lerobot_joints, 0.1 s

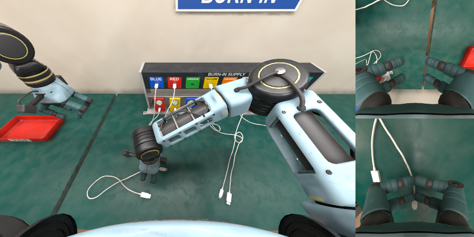R joints 103 -2 -109 110 93 -62 119, 283 99 27, 2 10 -99, 99 -15 0, 0, tips 19 -4 108, 19 6 108, -19 5 109, -19 -6 109. L joints 135 77 -116 114 105 -102 -53, 402 345 211, 0 0 -100, -1 100 0, 34, tips 19 25 110, 19 -25 109, -19 -25 109, -19 25 110. Torso joints 622. Base. Head 0 50. Camera 135 -1 517, 64 0 -77, 0 -100 0
{"right_j1.pos": 103.1, "right_j2.pos": -2.4, "right_j3.pos": -109.3, "right_j4.pos": 110.0, "right_j5.pos": 92.8, "right_j6.pos": -62.1, "right_j7.pos": 118.8, "right_grip.pos": 0, "right_thumb_x.pos": 18.6, "right_thumb_y.pos": -4.0, "right_thumb_z.pos": 108.0, "right_index_x.pos": 18.6, "right_index_y.pos": 5.8, "right_index_z.pos": 108.5, "right_middle_x.pos": -18.6, "right_middle_y.pos": 5.2, "right_middle_z.pos": 108.7, "right_ring_x.pos": -18.6, "right_ring_y.pos": -6.0, "right_ring_z.pos": 108.6, "left_j1.pos": 134.7, "left_j2.pos": 77.2, "left_j3.pos": -116.3, "left_j4.pos": 113.9, "left_j5.pos": 105.4, "left_j6.pos": -102.0, "left_j7.pos": -53.5, "left_grip.pos": 30, "left_thumb_x.pos": 18.6, "left_thumb_y.pos": 25.0, "left_thumb_z.pos": 109.6, "left_index_x.pos": 18.6, "left_index_y.pos": -24.9, "left_index_z.pos": 109.5, "left_middle_x.pos": -18.6, "left_middle_y.pos": -25.2, "left_middle_z.pos": 109.4, "left_ring_x.pos": -18.6, "left_ring_y.pos": 25.2, "left_ring_z.pos": 109.5, "t1.pos": 622.4, "forward.pos": 0.0, "left.pos": 0.0, "turn_left.pos": 0.0, "pan.pos": 0.0, "tilt.pos": 50.1}

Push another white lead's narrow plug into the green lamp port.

{"right_j1.pos": 103.0, "right_j2.pos": -2.2, "right_j3.pos": -109.4, "right_j4.pos": 109.9, "right_j5.pos": 92.8, "right_j6.pos": -62.1, "right_j7.pos": 118.5, "right_grip.pos": 0, "right_thumb_x.pos": 18.6, "right_thumb_y.pos": 4.9, "right_thumb_z.pos": 100.6, "right_index_x.pos": 18.6, "right_index_y.pos": -9.2, "right_index_z.pos": 95.0, "right_middle_x.pos": -18.6, "right_middle_y.pos": -9.3, "right_middle_z.pos": 95.2, "right_ring_x.pos": -18.6, "right_ring_y.pos": 9.0, "right_ring_z.pos": 95.1, "left_j1.pos": 134.5, "left_j2.pos": 76.7, "left_j3.pos": -116.4, "left_j4.pos": 113.5, "left_j5.pos": 105.5, "left_j6.pos": -101.8, "left_j7.pos": -53.5, "left_grip.pos": 30, "left_thumb_x.pos": 18.6, "left_thumb_y.pos": 24.9, "left_thumb_z.pos": 109.9, "left_index_x.pos": 18.6, "left_index_y.pos": -25.4, "left_index_z.pos": 109.9, "left_middle_x.pos": -18.6, "left_middle_y.pos": -25.5, "left_middle_z.pos": 109.4, "left_ring_x.pos": -18.6, "left_ring_y.pos": 25.5, "left_ring_z.pos": 109.5, "t1.pos": 622.4, "forward.pos": -1.3, "left.pos": 0.9, "turn_left.pos": 0.0, "pan.pos": 0.0, "tilt.pos": 50.0}
